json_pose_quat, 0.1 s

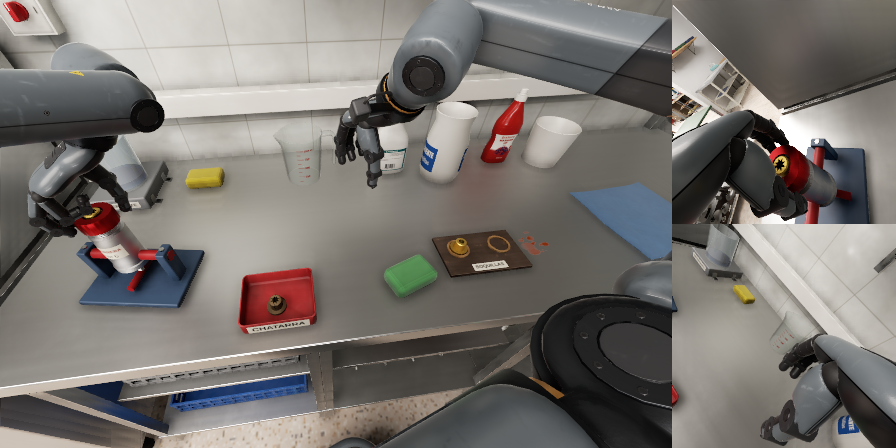R 483 -235 233, -1 0 -100, 100 8 -1, 67, tips 17 5 124, 27 88 125, 6 88 124, -16 89 121. L 594 201 188, 0 0 -100, 23 -97 0, 65, tips 17 -6 124, 27 -87 125, 6 -87 125, -13 -40 67. Base. Head -24 46. Camera 124 -33 512, 64 -28 -72, -40 -92 0
{"right": {"position": [0.483, -0.235, 0.233], "rotation": [0.001, -0.678, -0.735, 0.003], "gripper": 0.067, "thumb": [0.017, 0.005, 0.124], "index": [0.027, 0.088, 0.125], "middle": [0.006, 0.088, 0.124], "ring": [-0.016, 0.089, 0.121]}, "left": {"position": [0.594, 0.201, 0.188], "rotation": [0.000, -0.993, -0.117, 0.002], "gripper": 0.065, "thumb": [0.017, -0.006, 0.124], "index": [0.027, -0.087, 0.125], "middle": [0.006, -0.087, 0.125], "ring": [-0.013, -0.040, 0.067]}, "base": [0.000, 0.000, 0.000], "head": [-0.415, 0.802]}

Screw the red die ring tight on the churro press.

{"right": {"position": [0.483, -0.234, 0.233], "thumb": [0.017, 0.004, 0.123], "index": [0.028, 0.088, 0.125], "ring": [-0.016, 0.088, 0.121]}, "left": {"position": [0.593, 0.202, 0.190], "rotation": [0.002, -0.990, -0.140, 0.001], "index": [0.028, -0.087, 0.125], "ring": [-0.013, -0.040, 0.066]}, "head": [-0.412, 0.801]}
